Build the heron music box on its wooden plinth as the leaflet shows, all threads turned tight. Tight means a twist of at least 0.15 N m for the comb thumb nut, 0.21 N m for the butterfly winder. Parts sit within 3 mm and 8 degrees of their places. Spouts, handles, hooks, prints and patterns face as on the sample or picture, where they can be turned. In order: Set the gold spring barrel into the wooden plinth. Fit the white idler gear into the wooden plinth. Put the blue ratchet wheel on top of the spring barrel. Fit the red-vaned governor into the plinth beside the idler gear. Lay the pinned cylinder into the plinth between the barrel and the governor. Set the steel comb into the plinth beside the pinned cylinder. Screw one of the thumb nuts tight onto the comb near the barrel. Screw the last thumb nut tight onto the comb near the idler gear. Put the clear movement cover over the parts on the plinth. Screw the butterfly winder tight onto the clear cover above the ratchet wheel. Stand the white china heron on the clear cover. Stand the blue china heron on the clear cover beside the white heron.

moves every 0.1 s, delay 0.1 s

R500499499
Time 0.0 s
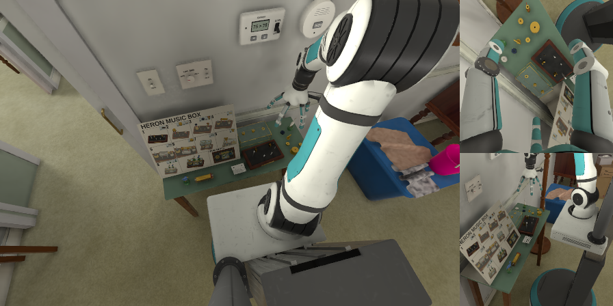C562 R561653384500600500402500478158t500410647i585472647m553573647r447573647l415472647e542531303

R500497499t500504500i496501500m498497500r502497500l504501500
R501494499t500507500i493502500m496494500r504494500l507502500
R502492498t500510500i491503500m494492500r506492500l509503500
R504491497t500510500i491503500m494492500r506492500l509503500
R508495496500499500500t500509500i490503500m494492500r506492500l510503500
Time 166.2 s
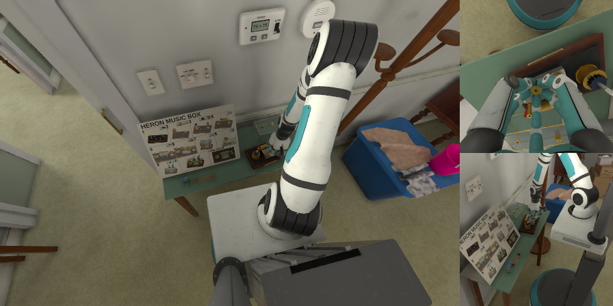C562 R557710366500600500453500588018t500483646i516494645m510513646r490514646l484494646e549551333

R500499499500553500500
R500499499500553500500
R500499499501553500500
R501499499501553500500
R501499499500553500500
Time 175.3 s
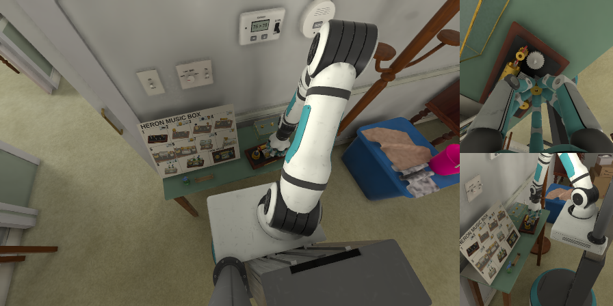C562 R557710366500600500501500400017t500483647i516495646m510513646r491514646l484495646e549551333

hold
hold
hold
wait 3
R500496499t500502499i498501499m498498499r501498499l503501499
Rt500501500i499500500m500499500r500499500l501500500
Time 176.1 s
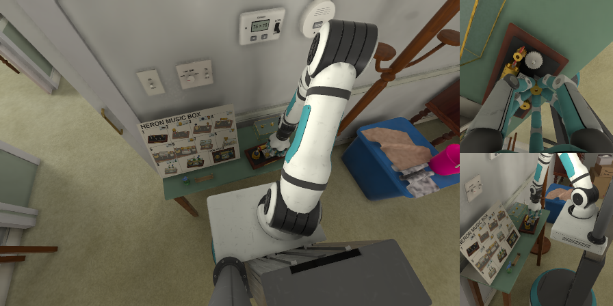C562 R557710366500600500499500400017t500483646i516495646m510513646r490513646l484495646e549551333

R500496499t500499500i501500500m500501500r500501500l499500500
R500497499500496500500m500501500r500501500
R500498499500478500500t500499499i501500499m501501499r499501499l499500499
R500499500500458500500t500499500i501499500r499501500l498499500
R500499500500449500500t500497500i503499500m502502500r498502500l497499500
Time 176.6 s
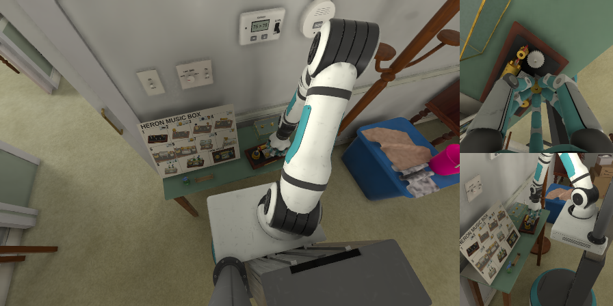C562 R557709366500600500513500401020t500481647i517495646m511514646r490514646l483495646e549551332

R500499499500447500500i502499500r498503500
R500499499500447500500m501502501
R500500499500447501500i501500500
R500500499500447501500l499500500
R501499499500447500500m500501500
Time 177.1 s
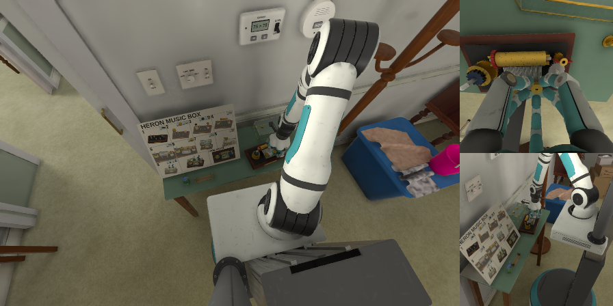C562 R556709366500600500589500455026t500478647i520494646m512516646r488517646l480494646e549551332

R501499499501447500500
R500499499500447500500
R500499499500447500500
R500499500500447500500
R500500499500447500500
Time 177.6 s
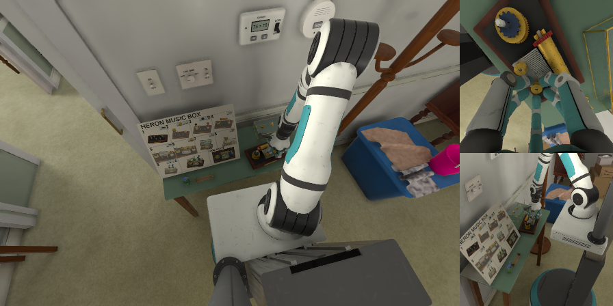C562 R556709366500600500586500551027t500478647i520494646m512517646r487517646l479494647e549551332

R500500499500447500500
R501499499500447500500
R501499499500447500500
R500499499500447500500
R500499499500447500500
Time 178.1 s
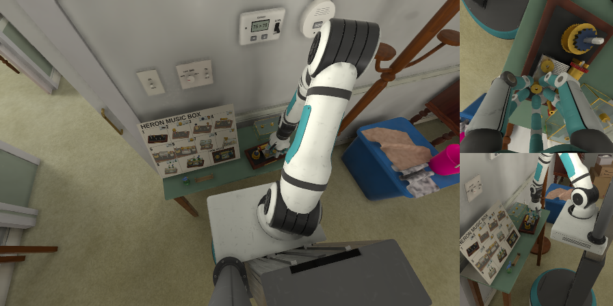C562 R557709366500600500505500600027t500478647i520494646m512517646r487517646l479494647e549551332

R500499499500447500500
R500499499500447500500
R500500499500447500500
R500500500500447500500
R500499500500447500500
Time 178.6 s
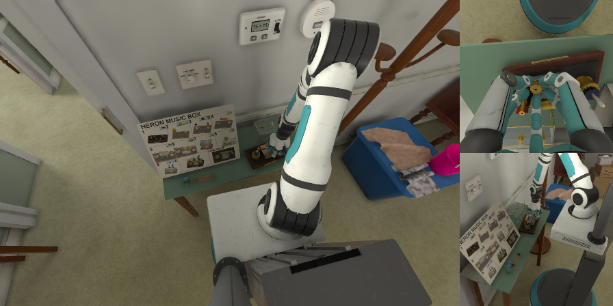C562 R556709366500600500419500559027t500478647i520494646m512517646r487517646l479494647e549551332

R501499499500447500500
R501499499500447500500
R500499499500447500500
R500499499500447500500
R500499499500447500500
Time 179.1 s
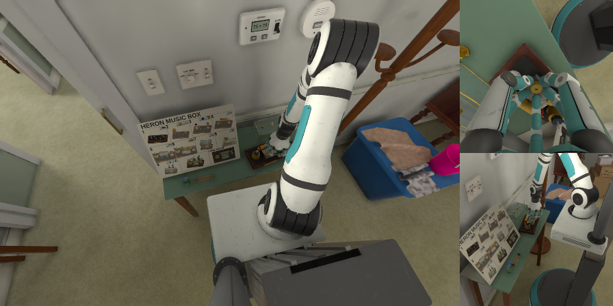C562 R557709366500600500404500473027t500478647i520494646m512517646r487517646l479494647e549551332

R500500499501447500500
R500500499501460500500t500504500i497501500m498497500r502498500l504501500
R501501499500482500500t500505500r502497500l505501500
Rt500505500i496501500m498496500
R500501499t500501500i499500500m499499500r500499500l502500500
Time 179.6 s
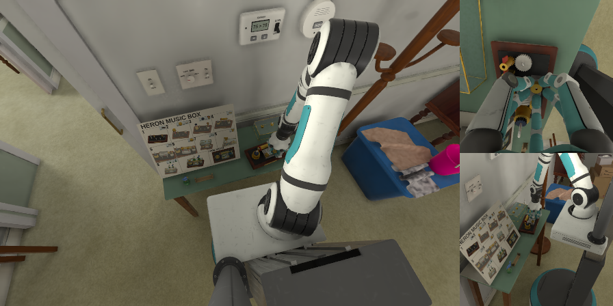C562 R557710366500600500457500410022t500481647i518494646m511516646r488516646l482494647e549551333

R500500499500514500500t500503498i496501498m497496498r503497498l505502497
R500500499500535500500
R500500499500549500500t500504498i495502498m497496497r503496498l505502497
R500499499500553500500l504500499
R500499499500553500500m496497498r501497499
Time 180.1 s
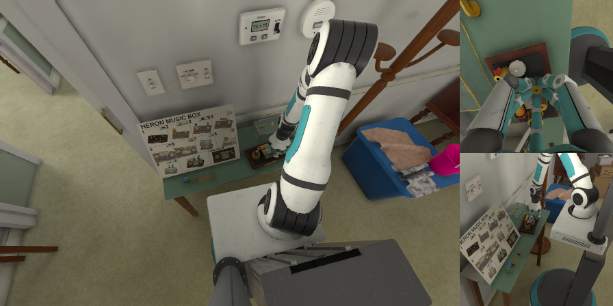C562 R557710366500600500423500437018t500483646i516494646m511514646r490514645l484496646e549551333

R500499499500553500500i497502498l505500498
R500499499500553500500
R500499499500553500500
R500499499500553500500
R500499499500553500500
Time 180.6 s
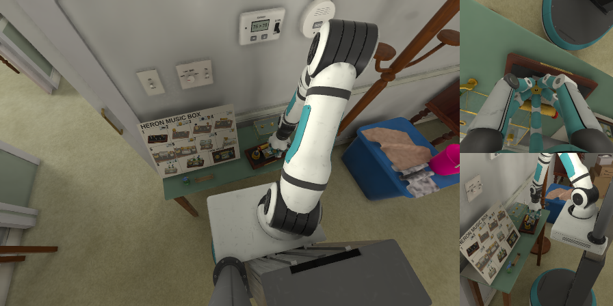C562 R557710366500600500402500520018t500483646i516495646m510514646r490513646l484495646e549551333

R500499499500553500500
R500499499500553500500
R500499499500553500500
R500499499500553500500
R500499499501553500500
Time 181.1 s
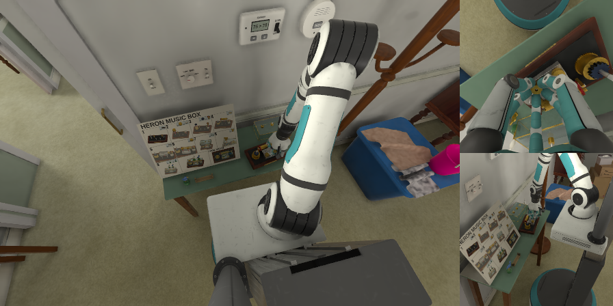C562 R557710366500600500463500593018t500483646i516495646m510514646r490513646l484495646e549551333

R500499499501553500500
R500499499500553500500
R500499499500553500500m497496498r503497498
R500499499500553500500
R500499499500553500500
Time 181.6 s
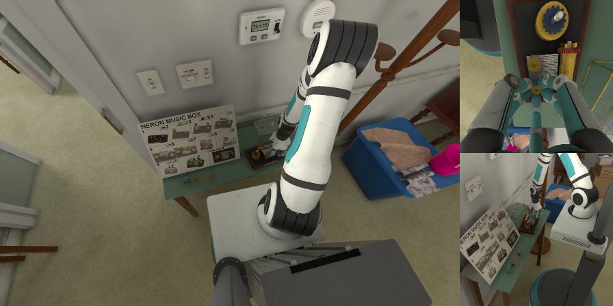C562 R557710366500600500566500575018t500483646i516495646m510514646r490513646l484495646e549551333

R500499499500553500500
R500499499500553500500
R500499499501553500500
R500499499501553500500
R500499499500553500500
